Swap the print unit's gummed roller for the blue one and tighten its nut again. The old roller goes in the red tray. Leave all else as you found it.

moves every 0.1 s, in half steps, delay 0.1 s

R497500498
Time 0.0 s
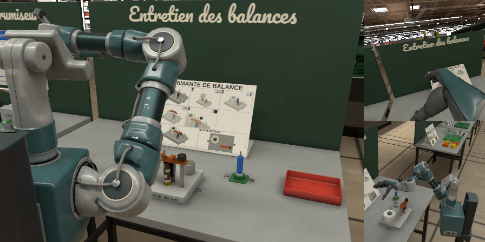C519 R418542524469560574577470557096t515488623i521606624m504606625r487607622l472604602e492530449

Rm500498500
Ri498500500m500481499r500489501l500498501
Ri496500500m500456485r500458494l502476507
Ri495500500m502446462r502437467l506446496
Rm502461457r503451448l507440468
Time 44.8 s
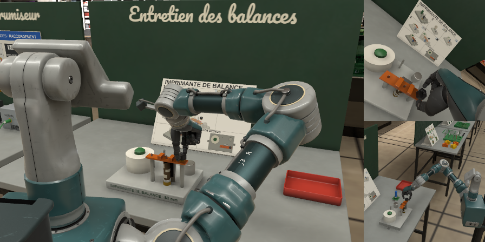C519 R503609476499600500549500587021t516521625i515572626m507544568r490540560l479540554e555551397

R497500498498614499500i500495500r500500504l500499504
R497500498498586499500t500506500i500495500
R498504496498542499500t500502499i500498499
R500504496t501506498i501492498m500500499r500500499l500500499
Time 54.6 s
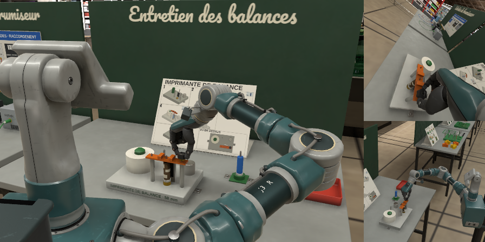C519 R503609476500600501423499564013t515527624i515566626m506545563r490542556l478541551e567574395

R498490499
R498490499
R498488499
R498488496
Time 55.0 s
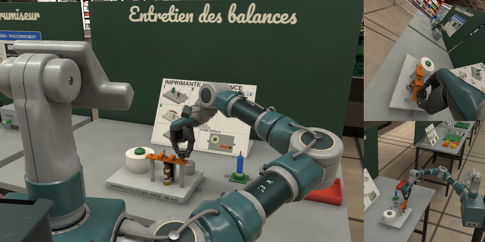C519 R503608476500600501423499564013t515527624i515566626m506545563r490542556l478541551e567573395

R498490496
hold
hold
R497500498498500499500
hold
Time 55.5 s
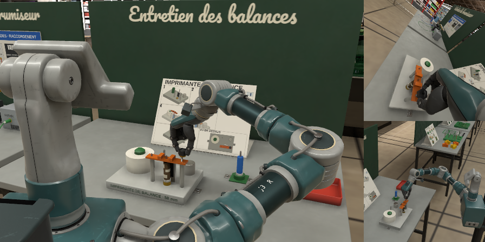C519 R503606476500600501424499564013t515527624i515566626m506545563r490542556l478541551e567573395

hold
R511492486
R528488470
R549490448
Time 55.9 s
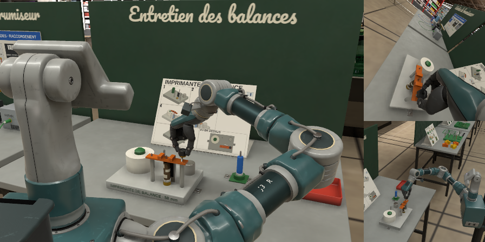C519 R504606475500600500423500564013t515527624i515566626m506545563r490542556l478541551e567573394

R564502432
R568526429
R559552440
R535580463
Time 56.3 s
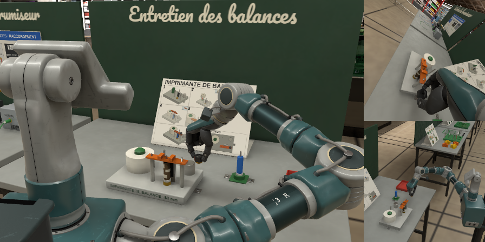C519 R517607463500600501424499565013t514527624i515566626m506545563r490542556l478541551e576577380

R515598484e516528467
R502604497t500514496r500501499
R498596499
R497574498
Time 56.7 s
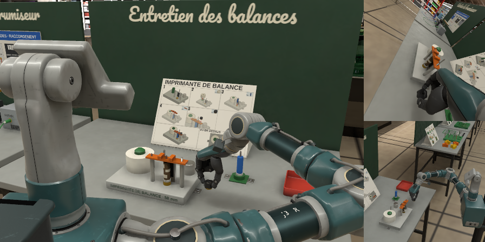C519 R522626458500600500423500564013t514527624i515566626m506545563r490542556l478541551e580584373

R499550497
R498532499
R497524498
R497512498
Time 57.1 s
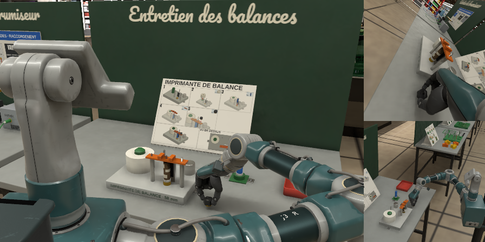C519 R522639458500600500423500564013t514527624i515566626m506545563r490543556l478541551e581588373

Rt500511497i502489497
Rt500504499i501496499
Rt500499500i500501500
Rt500499500
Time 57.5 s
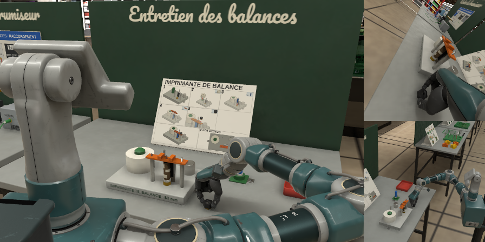C519 R522641458500600500423500564014t513526624i515566626m506545563r490543556l478541551e581588373

Rt501498500i500501500
Rt500498500i500502500
Rt500496500i500504500
Rt500498500m500500502r500499501l500499501
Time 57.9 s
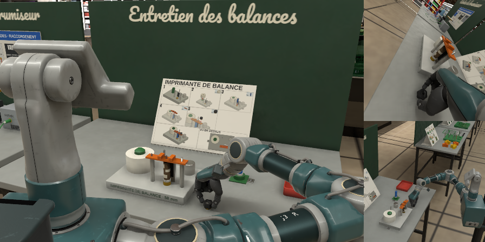C519 R522641458500600500423500564017t514524624i515568626m506545563r490543556l478541551e581588373

Rt501499500m500499506r500497503l501498503
Rm500498507r500499506l501498505
Rm500499507r500499504l500500504
Rm500500505l500500502
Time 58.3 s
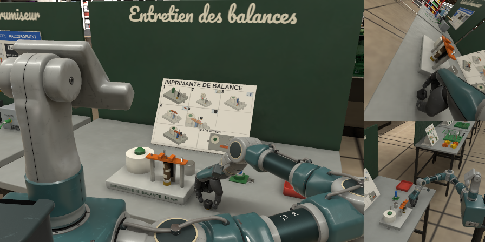C519 R522641458500600500423500564020t514522624i515572626m506543569r490540559l479539554e581588373

Rm500500502r500500502l500500502
Rm500501502r500500502
Rr500500502
R498496499t501498500i500502499r500500502l500500502
R498478499r500500502
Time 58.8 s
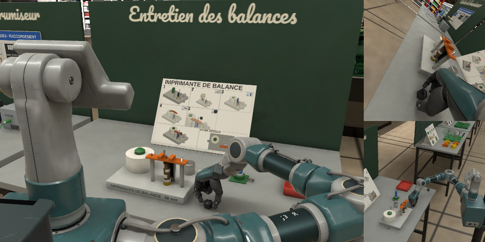C519 R522641458500600500423500564021t515522624i515572626m506544574r490540563l478539558e581588373

R497454498504498498500t500498500i500502500r500500502l501500501
R496430495514494492500t500493500i500507500l501500501
R497416493522490488500t500489500i500510500r500500501
R495412492527488484500e502478485
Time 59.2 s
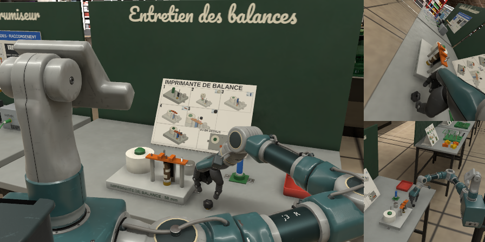C519 R522630458503600507422498562029t515516624i515578625m506544574r490540566l479539560e581586372

R493414496528486482500e502474485
R487420499528484482500
R475426506528484482500
R456440517528486482500
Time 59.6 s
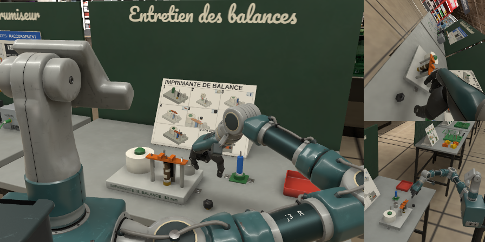C519 R521612459513595528415497553039t515509624i515584625m506544574r490540566l479539560e581581369

R437454529528486482500
R421476540526486485500
R411492548523488486500e466476569
R408502548521490489500
